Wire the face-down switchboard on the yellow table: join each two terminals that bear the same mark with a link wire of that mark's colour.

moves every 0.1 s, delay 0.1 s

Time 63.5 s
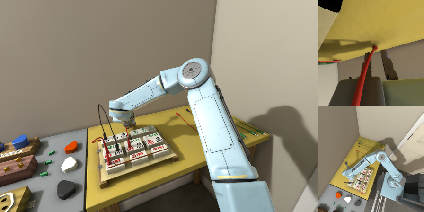C524 R463602421509576564401500514020e528531364

R499508500
R499504500
R500501500
R500501500499500500479
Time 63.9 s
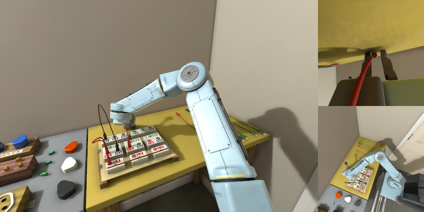C524 R462605421508576564401500513020e528532365

hold
R500501500500500500500
hold
hold
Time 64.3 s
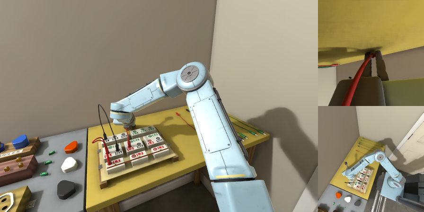C524 R462605421508577564401500513009e528532365

hold
hold
hold
R500489498496504501500
R501476496492508502500e501493495
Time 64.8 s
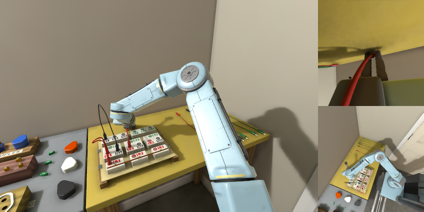C524 R462604421510578562401500516009e527531364

R501469494489510503500e500492494
R502472494488512503500e498493494
R501472493488512504500e496494495
R501472491487512505500e497494495
